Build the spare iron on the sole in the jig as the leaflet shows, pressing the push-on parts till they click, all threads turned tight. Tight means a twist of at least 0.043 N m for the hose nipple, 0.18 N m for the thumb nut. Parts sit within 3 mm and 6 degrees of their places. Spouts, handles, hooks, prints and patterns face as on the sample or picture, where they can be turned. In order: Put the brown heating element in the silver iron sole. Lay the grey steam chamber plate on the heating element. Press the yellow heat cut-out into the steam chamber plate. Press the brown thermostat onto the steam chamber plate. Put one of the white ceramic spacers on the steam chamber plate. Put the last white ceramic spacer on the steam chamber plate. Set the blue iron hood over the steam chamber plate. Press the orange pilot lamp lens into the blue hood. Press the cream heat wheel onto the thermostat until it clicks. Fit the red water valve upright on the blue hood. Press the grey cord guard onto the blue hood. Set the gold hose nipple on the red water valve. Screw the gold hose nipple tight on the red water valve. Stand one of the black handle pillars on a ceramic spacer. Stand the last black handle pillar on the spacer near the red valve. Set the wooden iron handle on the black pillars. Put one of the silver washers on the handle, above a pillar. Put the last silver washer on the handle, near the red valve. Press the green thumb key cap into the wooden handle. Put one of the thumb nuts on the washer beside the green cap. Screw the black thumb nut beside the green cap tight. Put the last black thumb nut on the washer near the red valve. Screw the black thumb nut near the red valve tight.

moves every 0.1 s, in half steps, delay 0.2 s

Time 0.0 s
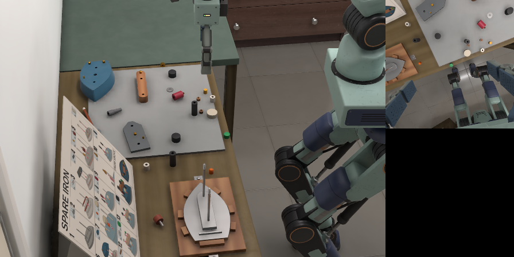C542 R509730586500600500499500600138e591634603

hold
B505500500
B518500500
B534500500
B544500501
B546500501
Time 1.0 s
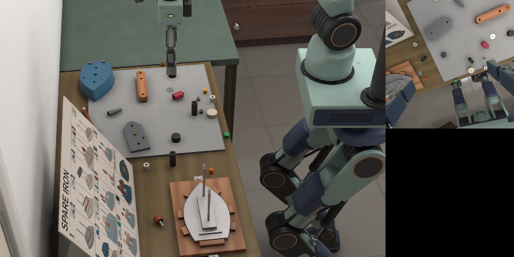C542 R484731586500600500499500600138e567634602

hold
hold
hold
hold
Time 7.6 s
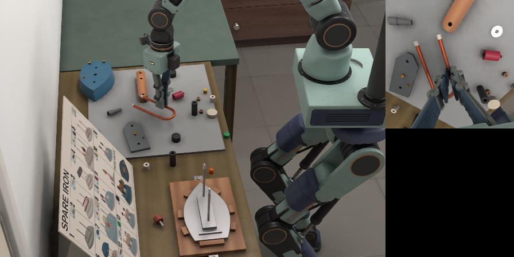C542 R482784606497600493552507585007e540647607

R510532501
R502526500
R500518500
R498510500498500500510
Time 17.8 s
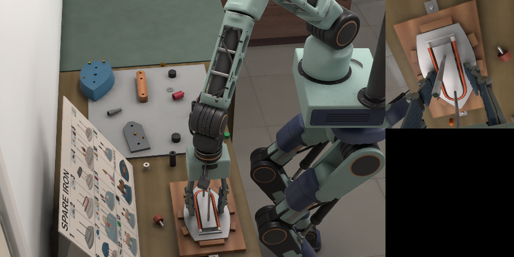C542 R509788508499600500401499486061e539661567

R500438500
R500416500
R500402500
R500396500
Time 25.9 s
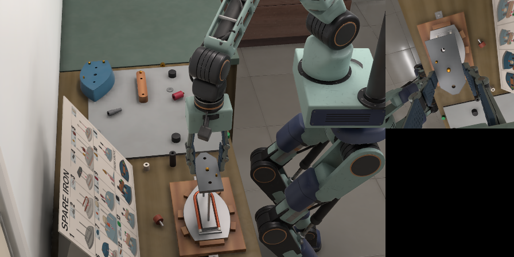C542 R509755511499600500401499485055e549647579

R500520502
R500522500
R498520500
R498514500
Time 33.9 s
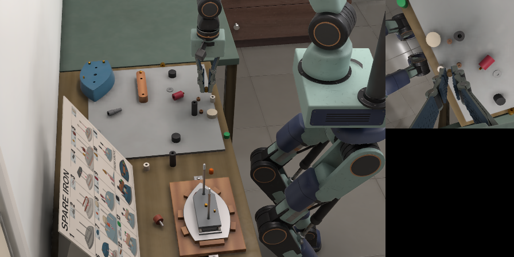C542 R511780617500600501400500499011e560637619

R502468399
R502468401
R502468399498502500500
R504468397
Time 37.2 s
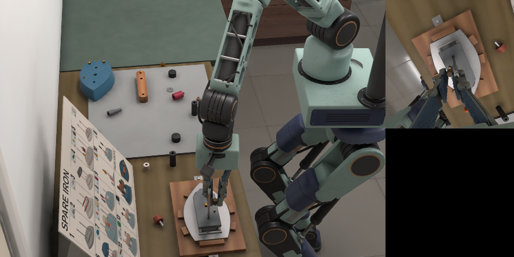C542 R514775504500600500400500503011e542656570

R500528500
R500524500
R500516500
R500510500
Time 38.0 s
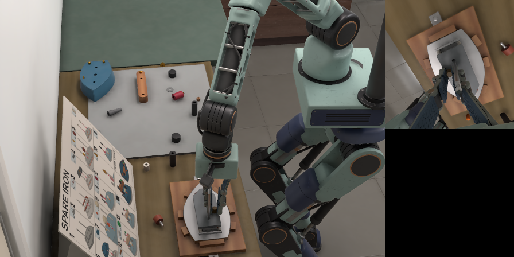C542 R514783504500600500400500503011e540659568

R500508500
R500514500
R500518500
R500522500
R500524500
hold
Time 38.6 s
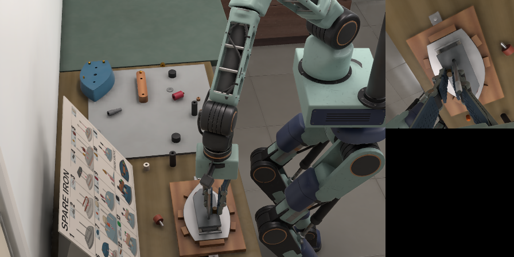C542 R514783504499600500400499503011e540660568

hold
R500520500
R500514500
R500508500
R500502500
R500498500
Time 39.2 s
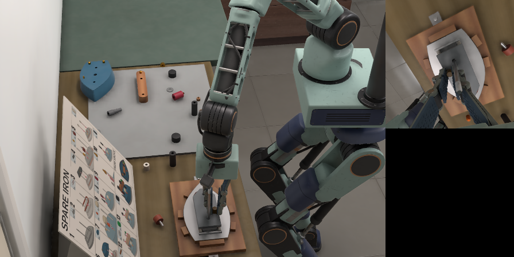C542 R514783504499600500400499503011e540659568

R500494500
hold
R500496498
hold
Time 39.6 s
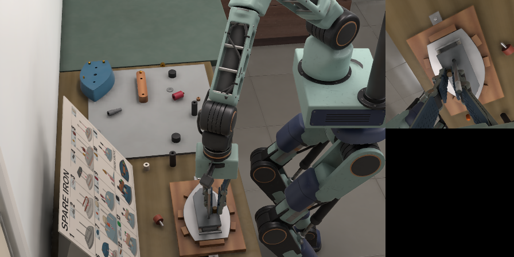C542 R514782504500600500400500503011e541659568

hold
R500502500
R500504500500500500510
R500504500500500500509
R500500500
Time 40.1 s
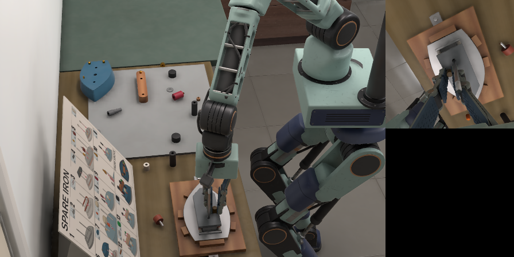C542 R514783504500600500400500503011e540659568

hold
R500498500
R500486500
R500470500
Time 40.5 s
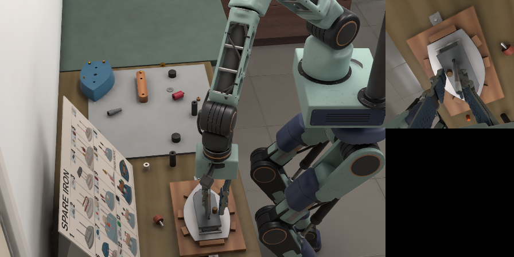C542 R514783504500600500400500503020e540659568

R500444500
R500422500
R500406500
R500402500
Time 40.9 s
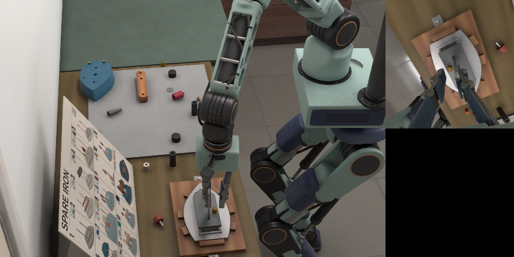C542 R514771504499600500400499503020e544654572

R500400500502500500500
R500404500502500500507
R494418501504498502500
R488444499506494503500
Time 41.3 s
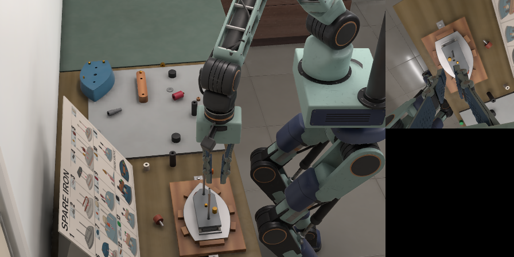C542 R514750504499600500400499503022e550648577

R476486496511486505500
R463526496517480506500
R455552494521478510500
R453562494521476512500
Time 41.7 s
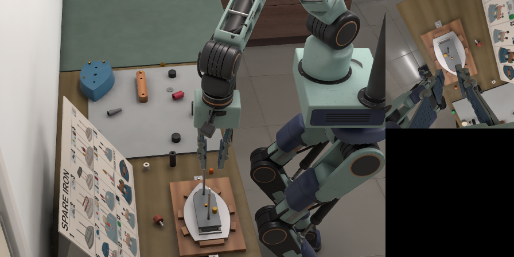C542 R509745503495600508400496494027e549650573

R453566496521474510500
R451570495523474508500
R453568494525474508500
R453566494525474510500
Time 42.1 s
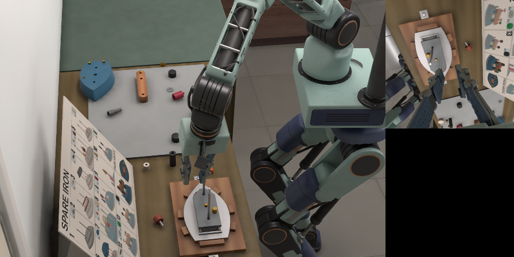C542 R499759502486596523404492475027e543662562

R453564494523474508500
R453566494525476506500
R455564496525478506500
R461556496522480504500
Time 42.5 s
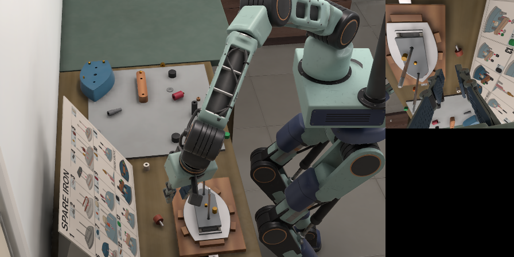C542 R488773501476590537411495456027e540678549

R470540497516484502500
R480526498510490501500
R490512499504494502500
R498504498500498502500
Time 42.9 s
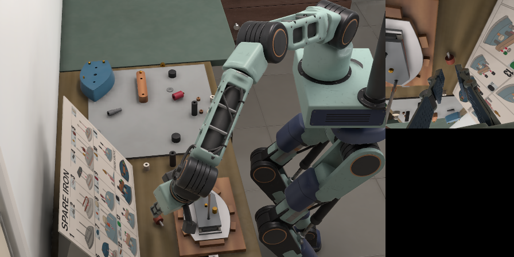C542 R482782501470584546416500445027e539692542

hold
hold
R500512500
R500526500
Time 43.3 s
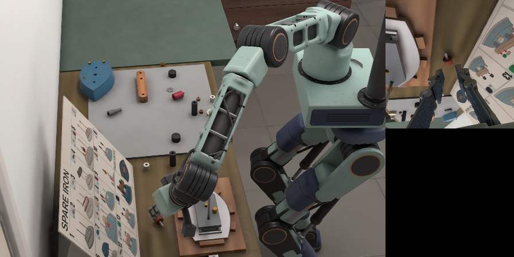C542 R481782500469583546417500445027e539693542

R500538500
R500542500
R500532500
R500520500
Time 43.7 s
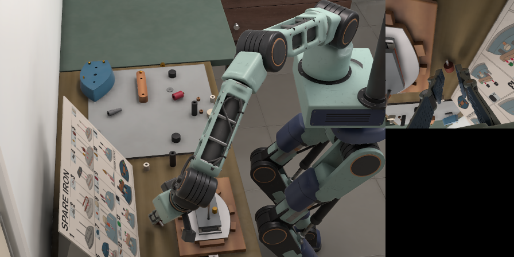C542 R481790500469584546417500445027e539697541

hold
hold
R500500502500500500483
hold
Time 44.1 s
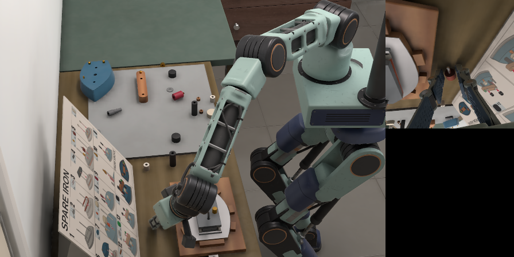C542 R481792500469584546417500445027e539698540

hold
hold
hold
hold
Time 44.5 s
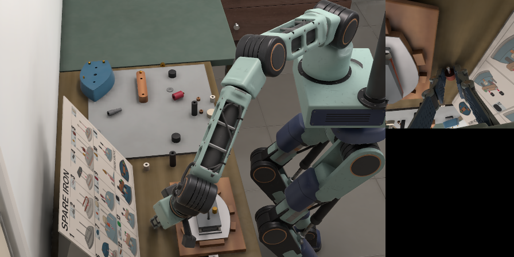C542 R481792501469584546417500445020e539698540

R500492498
R500482500
R504468502494502499500
R506460503488502497500
R513460505477504494500
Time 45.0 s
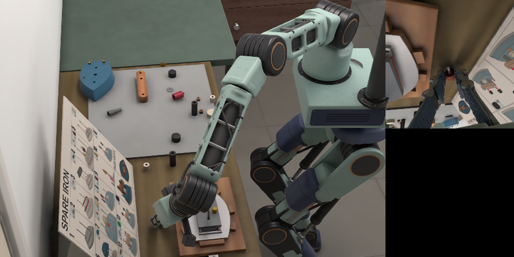C542 R482790501469584545417499445020e539694542

R517462506471506493500
R521464510465506493500
R523466510463506492500e488416582
R521466510465508489500
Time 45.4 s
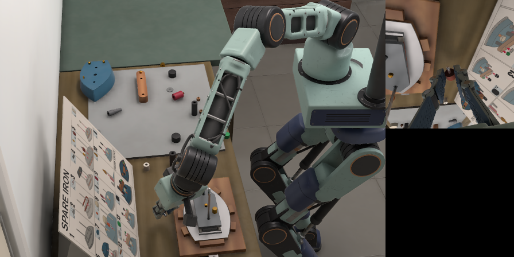C542 R484781502473592530415492448020e537676554

R519466510465508489500
R521466508465506489500
R523466510463506488500
R521466510463508488500
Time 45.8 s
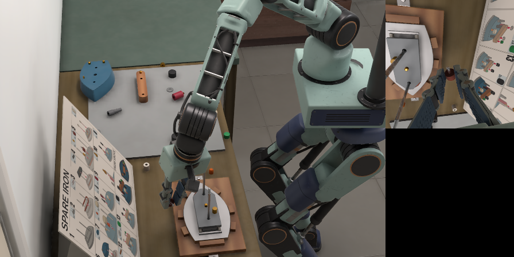C542 R489774504480598505412485455020e536661571

R521466510465508487500
R521466508467506487500
R521466508464506485500
R521466508464506485500
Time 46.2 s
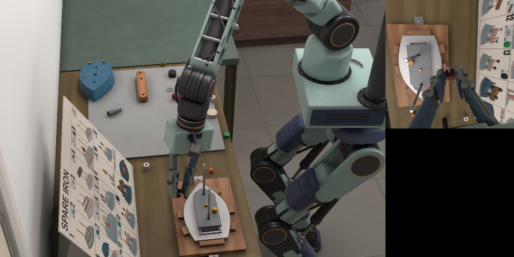C542 R494767506488597479408481465020e538652588

R519466510464506485500
R521466510464504483500
R521466510466504483500
R521466508466504483500
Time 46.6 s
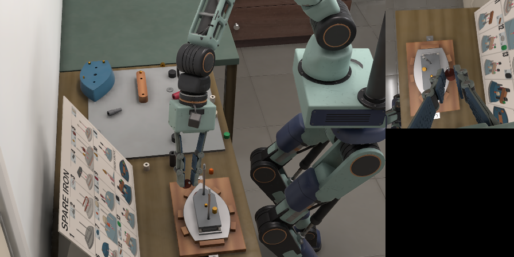C542 R499760508496589455405482474020e536650607

R521466508466504483500
R519466510464504481500
R519466510464504481500
R521468508466504481500
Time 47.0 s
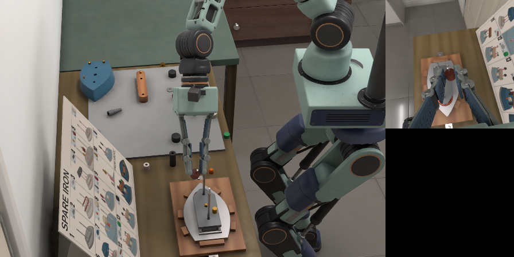C542 R503752510503575434402488482020e531657628

R521476508468502483500
R515502507475502486500
R511534505481500490500
R506568501489500495500
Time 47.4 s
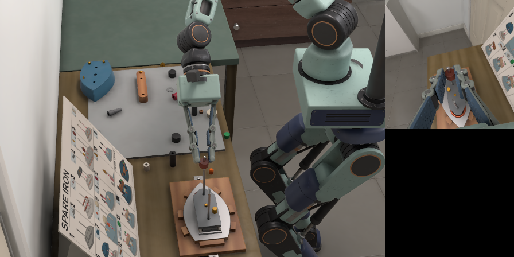C542 R508747512510556418401497486020e526674647

R502594502
R500598500
R500592500
R500570500
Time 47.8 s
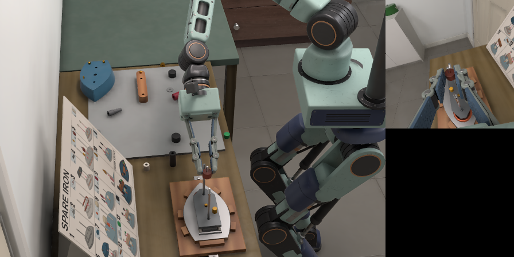C542 R509762512512550414401500486020e518692650

R500542500
R500522502
hold
hold
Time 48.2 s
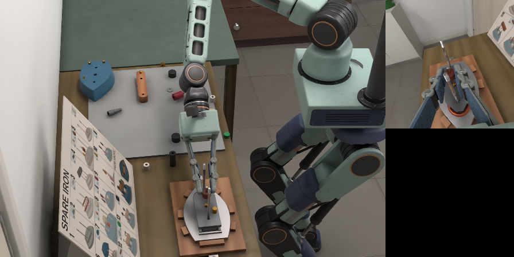C542 R509775512512550414401500486020e515699649

hold
R500508500
R500518500
R500526498
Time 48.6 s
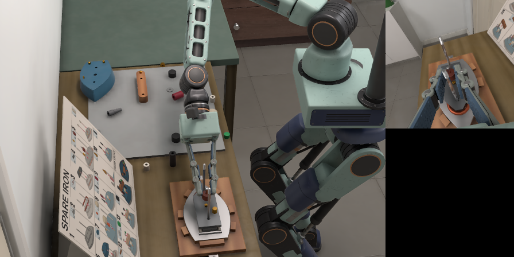C542 R509776512511551415401499486020e515699648

R500528498500498500500
R500522500
R500516502500500500500
R498510502
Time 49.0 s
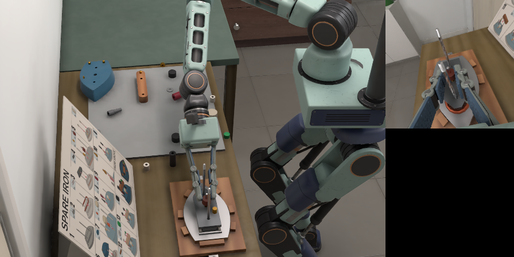C542 R509781512512551415401499485020e513704648

R500510500
hold
hold
R500506500
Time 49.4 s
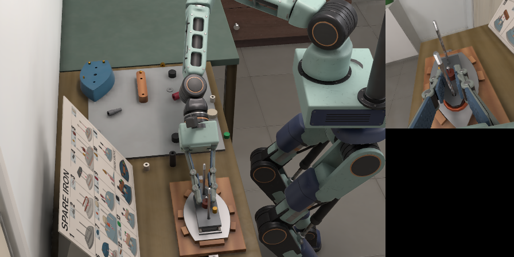C542 R509783512512550414401499486020e513706648

R500508500
R500514500
R500518500
R500522500
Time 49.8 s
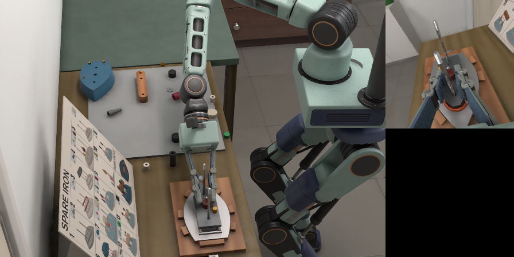C542 R509783512512550414401499486020e513707649

R500522498
R500524498
R500522498
R500520498
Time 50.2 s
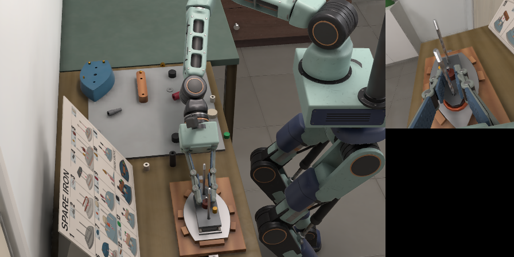C542 R509783513512549413401499486020e513709649

R500514498
R500508498
R500502498
R500498498
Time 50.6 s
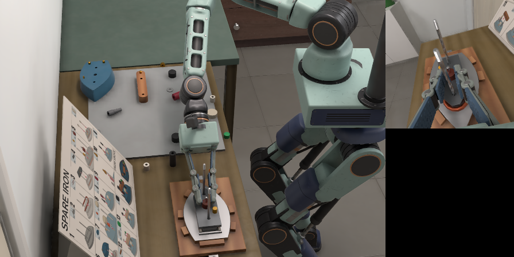C542 R509783512512549414401499486020e513708649

R500494498
hold
R500496500
hold
